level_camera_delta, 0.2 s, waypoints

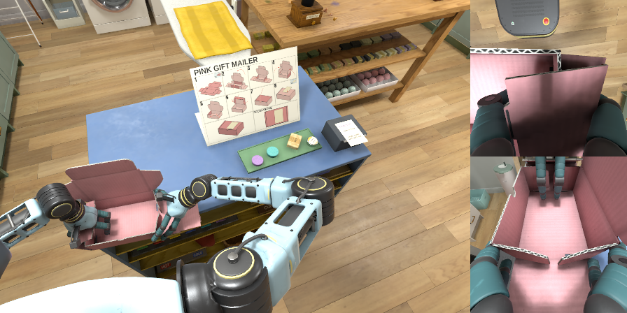R -237 800 300, -74 65 -17, -22 0 98, 112, tips 18 -76 126, 19 89 117, -19 71 129, -19 -68 129. L -430 810 261, 1 100 1, -98 1 -22, 56, tips 18 40 131, 19 -33 130, -19 -31 130, -19 40 131. Base. Camera 1627, 2 83 56, 100 -2 0

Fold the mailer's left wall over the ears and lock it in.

R496500500500500499500t502503501i501491506m500498501r500506501 L501508499499500501503t500499500i500496501m500494501r500499500 B500500500
